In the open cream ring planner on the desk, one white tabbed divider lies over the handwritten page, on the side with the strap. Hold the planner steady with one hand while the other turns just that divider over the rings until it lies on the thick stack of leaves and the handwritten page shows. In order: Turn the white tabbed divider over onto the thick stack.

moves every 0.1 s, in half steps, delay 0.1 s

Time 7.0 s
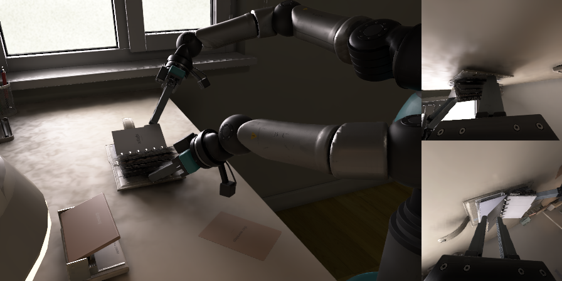C525 R461587461461570440529447420021e550529499 L466599413428557540451500413000e561552349

R507468479515502503500
R507470474521500507500
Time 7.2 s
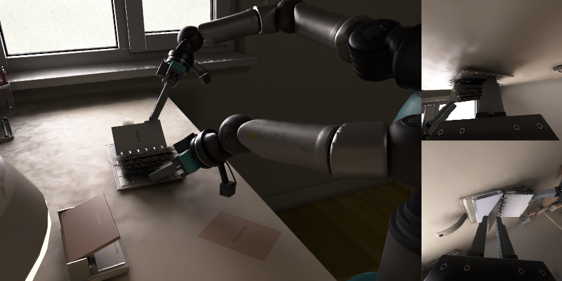C525 R462583459460572444529452417017e551527500 L466599413428557540451500413000e561552349

R511472466523500510500
R515474460523500510500
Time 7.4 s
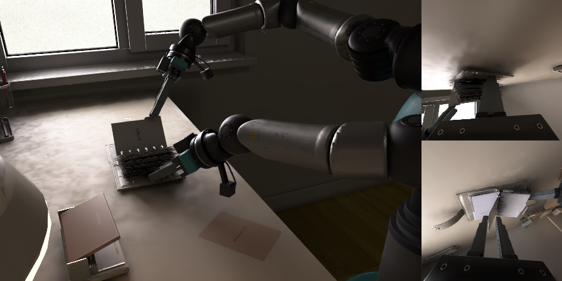C525 R463580456458575450530459414017e553524500 L466599413428557540451500413000e561552349

R515482458525500509500
R515490455525500509500
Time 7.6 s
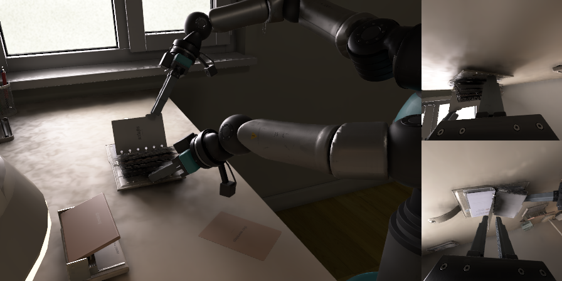C525 R465577451455578457532469411017e554520499 L466599413428557540451500413000e561552349

R514498453525500509500
R516504452525500509500
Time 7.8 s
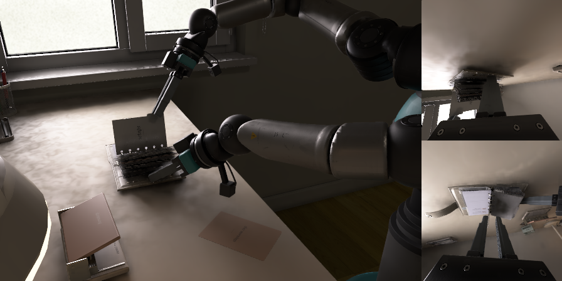C525 R467576446453580464533478408017e554516498 L466599413428557540451500413000e561552349

R514512453523500510500
R515520455523500510500
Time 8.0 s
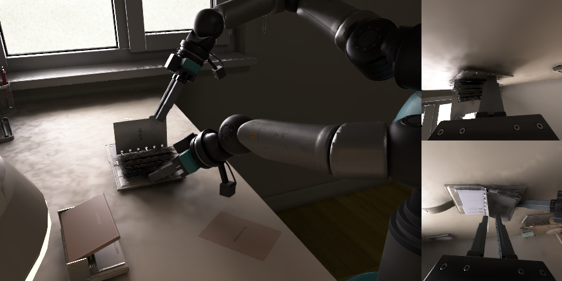C525 R469577440450582471534488407017e553514496 L466599413428557540451500413000e561552349

R513524459522502508500
R510522467519502508500
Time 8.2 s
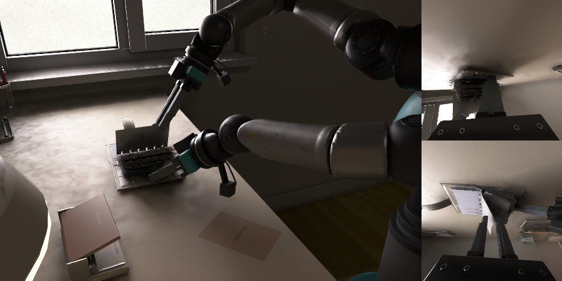C525 R471580435448582479534498406017e549513495 L466599413428557540451500413000e561552349

R506520475514500504500
R505516481508500504500
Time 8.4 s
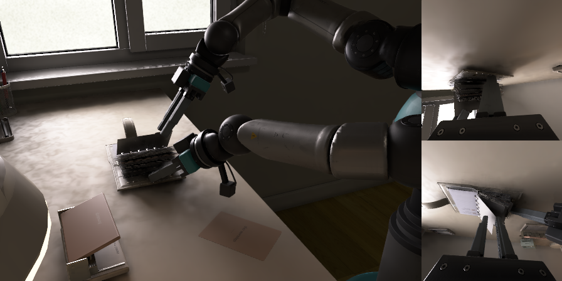C525 R472582432445582484534505406017e545516493 L466599413428557540451500413000e561552349

R505508481
R508498481
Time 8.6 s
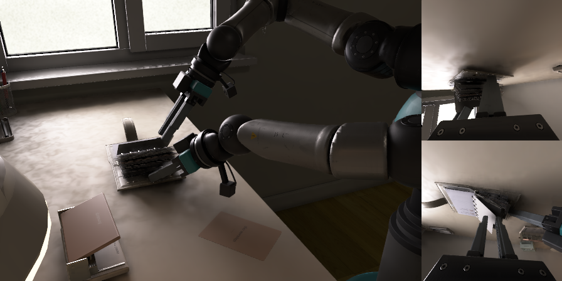C525 R472584430444582486534507406017e543519493 L466599413428557540451500413000e561552349

R511484489
R514468499500500500540 L502502499
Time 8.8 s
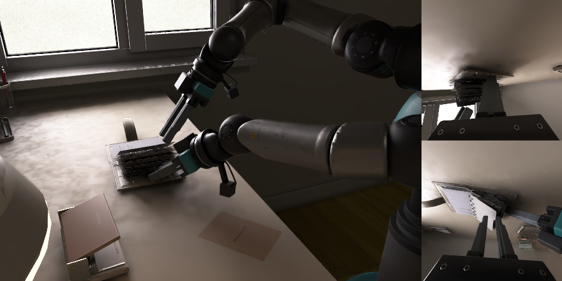C525 R473583428444582486534507406017e542521493 L466599413428557540451500413000e561552349

R519450505500500500540 L508490494
R522442505499500498540 L515474490500500500540
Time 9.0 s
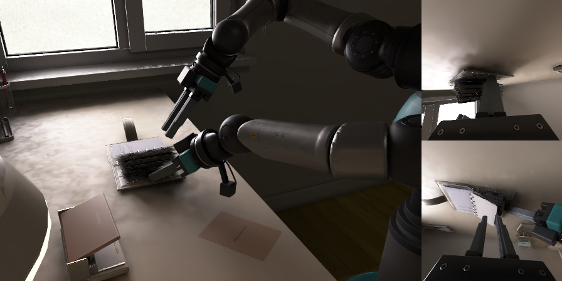C525 R475579428444582487534508406025e543519493 L467599413429558540451500413000e561552349

R525440506 L524454486500500500540e503468459
R522442505 L530444484500500500540
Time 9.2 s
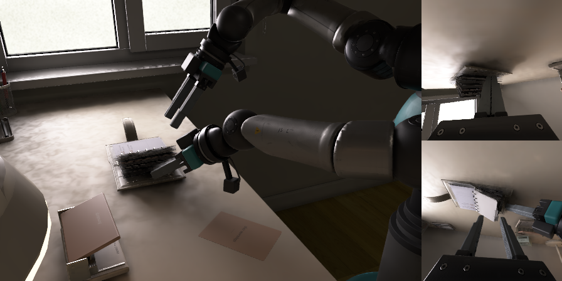C525 R478572429445582486534507406043e546514493 L469595412428557540451501413005e561550346

R519450505 L529446482500500500540
R515464503 L523458487
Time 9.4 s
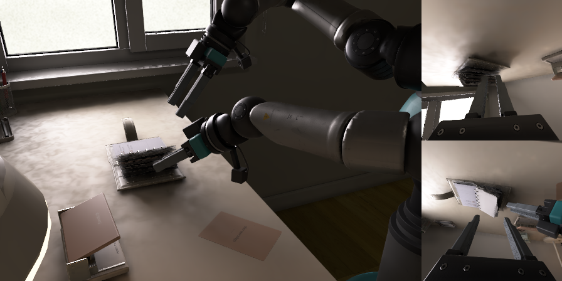C525 R480566429444582486534507406060e550510494 L472588410428557540452500413023e562546341

R507480502 L512476493
hold
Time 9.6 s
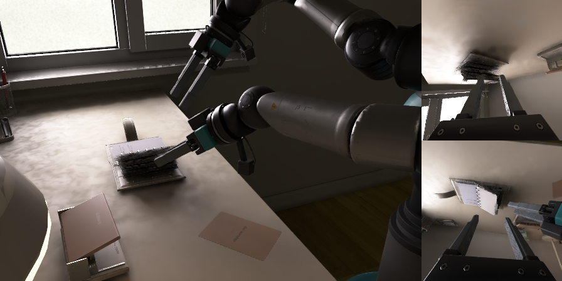C525 R481562430445582486534507406060e552509494 L474584409428557540451500413041e563544337

hold
hold
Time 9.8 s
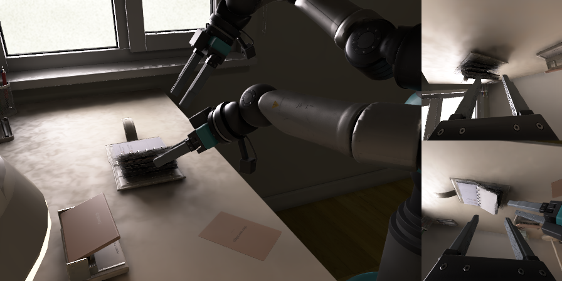C525 R481562430445582486534507406060e552508494 L474584409428557540452500413049e563543336

hold
hold
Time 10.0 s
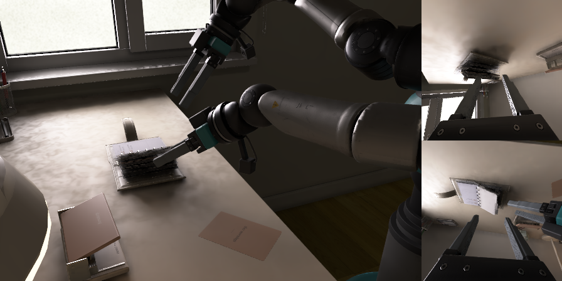C525 R481562430445582486534507406060e552508494 L474584409428557540451500413049e563543336

hold
hold
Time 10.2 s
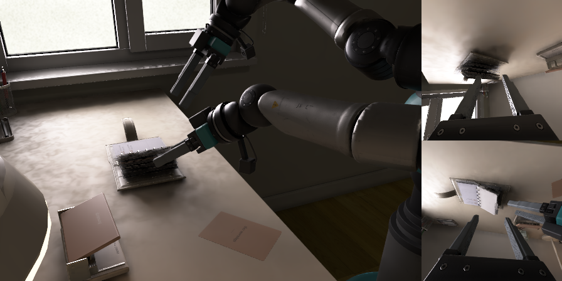C525 R481562430445582486534507406060e552508494 L474584409428557540451500413049e563543336

hold
hold
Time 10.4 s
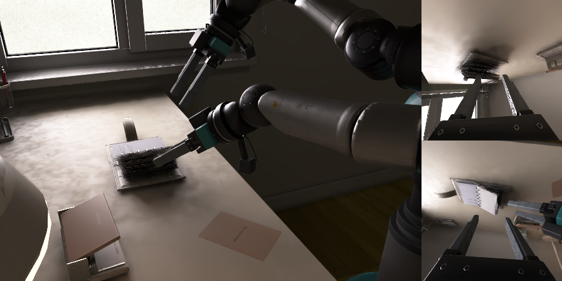C525 R481562430445582486534507406060e552508494 L474584409428557540451500413049e563543336

done
